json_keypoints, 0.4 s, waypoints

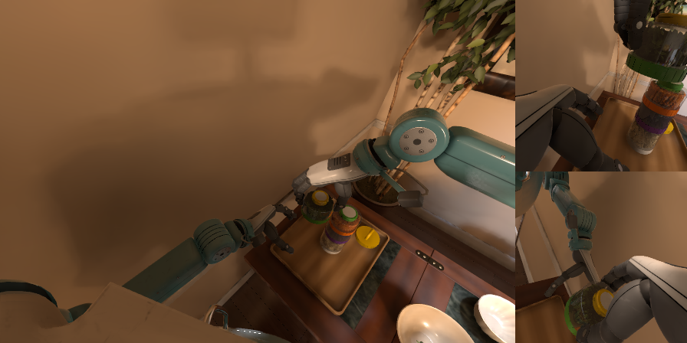R 396 -18 242, 0 -1 -100, -2 100 -1, 60, tips 15 8 124, 21 83 125, 4 82 125. L 382 25 108, 12 -78 -62, -99 -16 0, 84, tips 15 3 124, 21 -96 126, 4 -96 126. Base. Camera 101 25 622, 65 22 -73, 31 -95 0
{"right": {"points": [395.5, -16.5, 362.2, 396.9, -57.8, 242.7, 395.1, 22.3, 241.8], "thumb": [15.4, 7.6, 124.5], "index": [20.8, 83.3, 125.4], "middle": [3.8, 82.2, 125.2]}, "left": {"points": [367.1, 118.8, 182.1, 330.6, 17.3, 108.0, 433.4, 33.6, 108.2], "thumb": [15.0, 3.1, 124.2], "index": [20.9, -95.8, 125.6], "middle": [4.2, -96.2, 125.6]}, "base": [0.0, 0.0, 0.000]}

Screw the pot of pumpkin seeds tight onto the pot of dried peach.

{"right": {"points": [421.5, -60.2, 374.6, 445.3, -82.2, 254.6, 397.0, -38.9, 254.6], "thumb": [17.3, 33.8, 121.4], "index": [20.8, 65.3, 123.4], "middle": [4.0, 73.3, 124.2]}, "left": {"points": [433.5, 37.6, 152.8, 381.9, -57.0, 78.7, 485.9, -56.7, 78.9], "thumb": [14.5, 2.8, 124.1], "index": [20.9, -95.9, 125.5], "middle": [4.2, -96.6, 125.6]}, "base": [-0.1, -0.1, 0.000]}
